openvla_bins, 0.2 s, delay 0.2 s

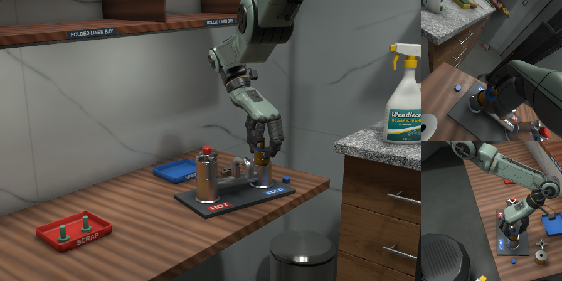R 135 23 1331, 1 96 29, 65 21 -73, 35, tips 19 27 149, 31 82 150, 5 81 150, -13 52 67. Camera 517, -1 -96 -29

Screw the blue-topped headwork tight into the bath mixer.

128 128 128 127 96 118 101 128 123 127 128 134 128 129 134 128 128 127 131
